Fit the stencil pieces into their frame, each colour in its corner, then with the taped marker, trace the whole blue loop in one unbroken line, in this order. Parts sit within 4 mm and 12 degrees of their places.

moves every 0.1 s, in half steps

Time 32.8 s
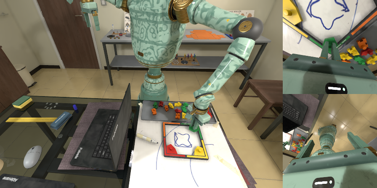C539 R428550466499600500434499575110e403498534 L569656367501600500460500592011e599537386

L505508504
L504506502
L501506502
L501506502
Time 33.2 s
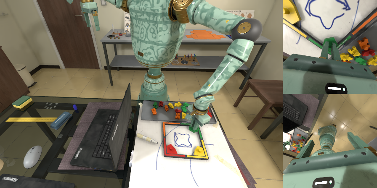C539 R428550466499600500434499575110e403498534 L569657367501600500460500592011e598538386

L501504502
hold
hold
L500500500500502500510
L500500500500502500508
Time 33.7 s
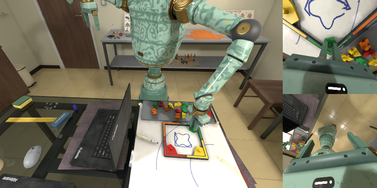C539 R428550466499600500434499575110e403498534 L570658367500600500460500592021e598539385

L500496500
L501482502
L503464505501498502505
L516446526501494502500
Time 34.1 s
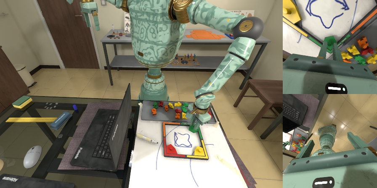C539 R428550466499600500434499575110e403498534 L570654368500600500460500592020e600536387

L530440549500490500500
Re500500500 L548460574500484500500e556458545
L561484594500480500500e552468546
L564498604500480500500e538474538
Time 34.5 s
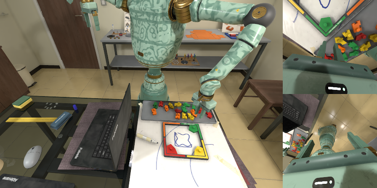C539 R428550466500600500434499575110e403498534 L579645382500600499450500587024e612527396

L566502603500480500500e523472526
L562506596500482500500e510480513
L555512588503486501500e506490506
L537518560503490501500e498506497
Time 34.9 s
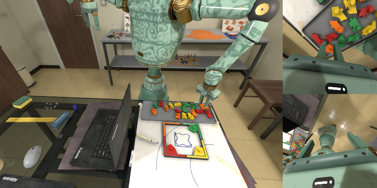C539 R428550466500600500434499575110e403498534 L592646403500600500440500580024e615523399

L517524527500496500500e489518486
L506520510e485516483
L502510503e491508489
Le494500494
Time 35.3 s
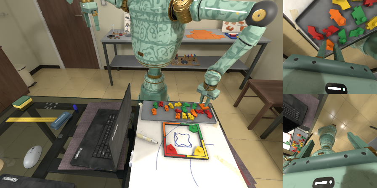C539 R428550466499600500434499575110e403498534 L594650407500600500438500578024e613526397

hold
hold
hold
hold
hold
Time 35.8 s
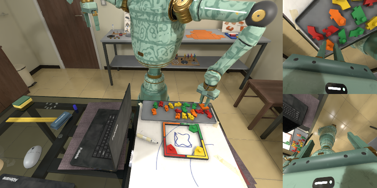C539 R428550466499600500434499575110e403498534 L594650407500600500438500579024e612526397

L512508509
L523518514
L520524513
L512524509
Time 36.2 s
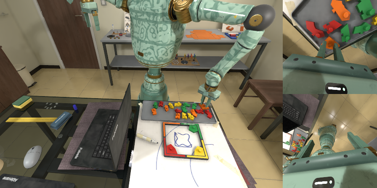C539 R428550466499600500434499575110e403498534 L598654409500600500438500579024e611529395

L505518504
L501512502500500500483
hold
hold
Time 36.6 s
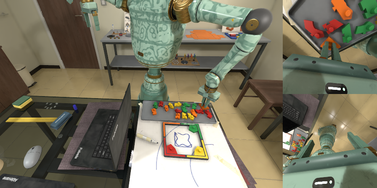C539 R428550466499600500434499575110e403498534 L598656409500600500438500579011e609532393

hold
L500498500
Re500500500 L501482502e509482506
Re500500500 L496460498500504500500e517460516
L473440484500520500500
